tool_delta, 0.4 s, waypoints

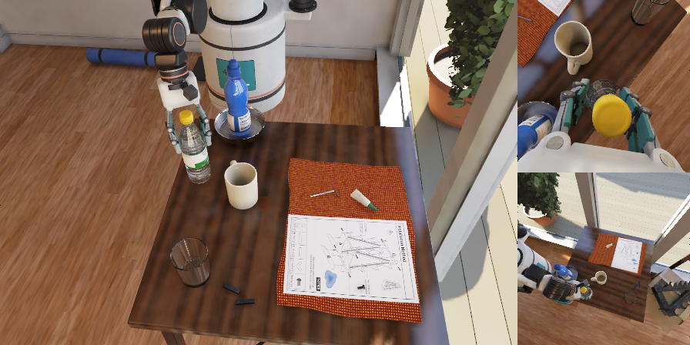R -200 702 743, 10 95 -29, -95 0 -32, 61. Camera 853, -4 75 66, 100 5 0

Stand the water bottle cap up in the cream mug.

R531498427498500506493
